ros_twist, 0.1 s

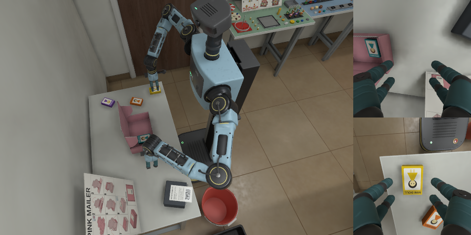R 295 -323 869, 0 0 -100, 4 100 0, 69, tips 19 -43 131, 19 42 131, -19 43 131, -19 -43 131. L 422 242 971, 15 -14 -98, 0 99 -15, 69, tips 19 43 131, 19 -43 131, -19 -43 131, -19 42 131. Base. Camera 375 667 2016, -12 -51 -85, -97 25 -1

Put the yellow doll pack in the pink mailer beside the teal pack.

right_twist: {linear: {x: 0.000, y: 0.001, z: -0.122}, angular: {x: 0.00, y: 0.00, z: 0.00}}
right_gripper: {position: 0.069}
right_thumb: {thumb_x: 0.000, thumb_y: 0.000, thumb_z: 0.000}
right_index: {index_x: 0.000, index_y: 0.000, index_z: 0.000}
right_middle: {middle_x: 0.000, middle_y: 0.000, middle_z: 0.000}
right_ring: {ring_x: 0.000, ring_y: 0.000, ring_z: 0.000}
left_twist: {linear: {x: 0.000, y: 0.000, z: 0.000}, angular: {x: 0.00, y: 0.00, z: 0.00}}
left_gripper: {position: 0.069}
left_thumb: {thumb_x: 0.000, thumb_y: 0.000, thumb_z: 0.000}
left_index: {index_x: 0.000, index_y: 0.000, index_z: 0.000}
left_middle: {middle_x: 0.000, middle_y: 0.000, middle_z: 0.000}
left_ring: {ring_x: 0.000, ring_y: 0.000, ring_z: 0.000}
cmd_vel: {linear: {x: 0.000, y: 0.000}, angular: {z: 0.00}}
